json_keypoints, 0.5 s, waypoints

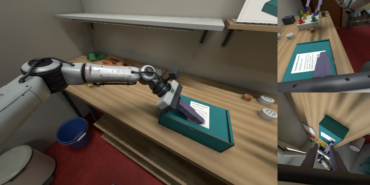R 327 -391 993, 52 72 -45, -83 31 -46, 40. L 381 -184 894, -31 -81 -49, -93 36 -1, 0. Base. Head 8 42. Camera 152 11 1211, 74 10 -67, 14 -99 0
{"right": {"points": [263.9, -477.9, 1046.9, 351.8, -400.5, 1006.9, 301.9, -381.7, 979.1]}, "left": {"points": [418.4, -86.1, 952.9, 371.7, -180.1, 893.9, 390.4, -187.3, 894.1]}, "base": [0.0, 0.0, 0.000], "head": [0.140, 0.732]}

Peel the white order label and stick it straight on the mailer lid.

{"right": {"points": [264.6, -476.3, 1047.9, 352.3, -399.3, 1006.9, 302.3, -380.7, 979.1]}, "left": {"points": [428.8, -65.8, 985.1, 363.3, -151.9, 925.1, 419.2, -173.6, 925.2]}}
